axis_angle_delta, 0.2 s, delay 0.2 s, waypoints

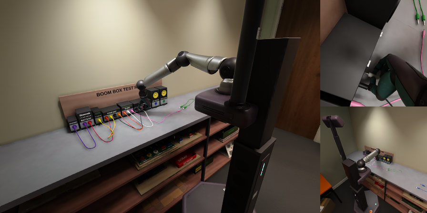R 685 177 29, 26 44 -86, -6 -88 -46, 0, tips 18 35 106, 19 53 110, 6 46 62, -10 43 56, -22 42 50. Base. Camera -310 692 515, 75 -53 -38, -59 -81 -3

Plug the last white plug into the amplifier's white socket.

position: 0.5 0.0 0.0; gripper: 0.1; thumb: 0.1 1.3 -0.6; index: 0.4 -1.7 -1.1; middle: 0.0 0.0 0.0; ring: 0.0 0.0 0.0; little: 0.0 0.0 0.0
base: 0.0 -0.1 0.0
